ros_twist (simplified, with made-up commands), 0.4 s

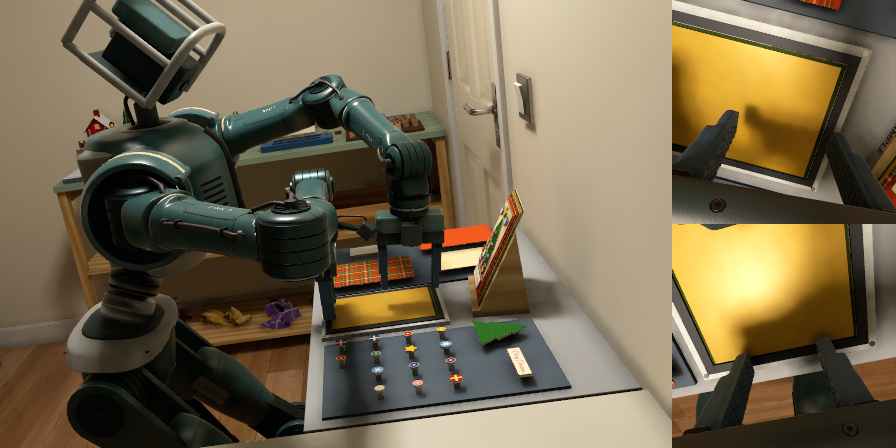R 298 -120 25, -2 2 -100, 0 -100 -2, 54. L 440 -116 47, -11 0 -99, 99 0 -11, 75. Base. Camera 388 -1293 535, -5 95 -30, 99 0 -15

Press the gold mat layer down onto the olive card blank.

right_twist: {linear: {x: 0.100, y: 0.002, z: -0.002}, angular: {x: 0.00, y: -0.02, z: 0.02}}
right_gripper: {position: 0.054}
left_twist: {linear: {x: -0.018, y: 0.199, z: 0.036}, angular: {x: 0.00, y: 0.00, z: 0.00}}
left_gripper: {position: 0.075}
cmd_vel: {linear: {x: 0.000, y: 0.000}, angular: {z: 0.000}}
